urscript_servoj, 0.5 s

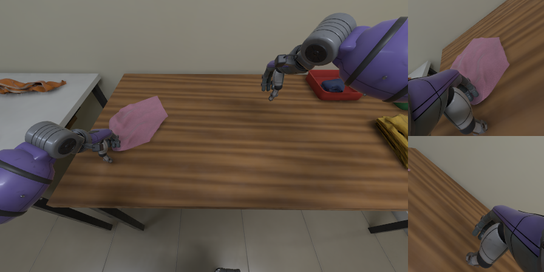R joints 110 52 -83 97 62 -63 43, 611 -216 182, 0 0 -100, 99 12 0, 35, tips 15 22 124, 21 72 125, 4 72 125, -13 73 122. L joints 32 52 -12 110 37 -66 27, 480 331 17, -5 0 -100, -100 -3 5, 50, tips 14 -15 124, 21 -81 125, 4 -79 125, -13 -80 122. Torso joints 412. Base. Head 0 52. Camera 169 -1 506, 62 0 -78, 0 -100 0
servoj([1.9254, 0.9121, -1.4470, 1.6853, 1.0753, -1.1027, 0.7468]) # right
rq_move(161) # right
set_thumb([0.015, 0.022, 0.124]) # right
set_index([0.021, 0.072, 0.125]) # right
set_middle([0.004, 0.072, 0.125]) # right
set_ring([-0.013, 0.073, 0.122]) # right
servoj([0.5566, 0.9079, -0.2127, 1.9147, 0.6512, -1.1557, 0.4689]) # left
rq_move(121) # left
set_thumb([0.014, -0.015, 0.124]) # left
set_index([0.021, -0.081, 0.125]) # left
set_middle([0.004, -0.079, 0.125]) # left
set_ring([-0.013, -0.080, 0.122]) # left
set_torso([0.412])
set_base([0.000, 0.000, 0.0000])
set_head([-0.0005, 0.9023])

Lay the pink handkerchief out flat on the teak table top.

servoj([1.9241, 0.9049, -1.4479, 1.6719, 1.0765, -1.0992, 0.7414]) # right
set_ring([-0.012, 0.072, 0.122]) # right
servoj([0.5688, 0.9006, -0.2234, 1.8974, 0.6544, -1.1596, 0.4611]) # left
rq_move(124) # left
set_thumb([0.015, -0.015, 0.124]) # left
set_index([0.021, -0.079, 0.126]) # left
set_middle([0.004, -0.080, 0.126]) # left
set_ring([-0.013, -0.079, 0.122]) # left
set_base([-0.115, -0.002, -0.0082])
set_head([-0.0020, 0.9022])
